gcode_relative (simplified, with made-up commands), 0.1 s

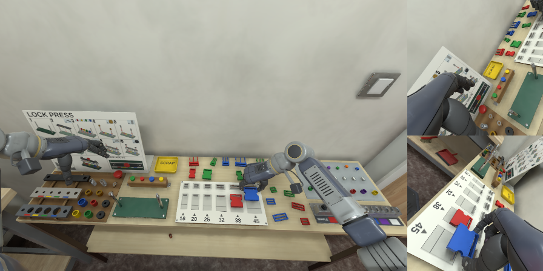R 464 -162 856, 1 0 -100, 0 100 0, 31, tips 15 14 124, 15 77 125, 6 45 63, -10 41 57, -22 41 51. L 408 366 1044, 0 0 -100, -87 50 0, 96, tips 15 12 123, 21 -106 124, 4 -106 125, -13 -107 122, -28 -104 102. Base. Camera 115 4 1481, 71 3 -70, 5 -100 0

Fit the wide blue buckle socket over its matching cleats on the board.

T1 G91 G1 X-3.4 Y-2.7 Z-4.9 A0.1 B-0.1 C0.3 S16.3
T1 M100 (ring) -0.5 1.5 -1.5
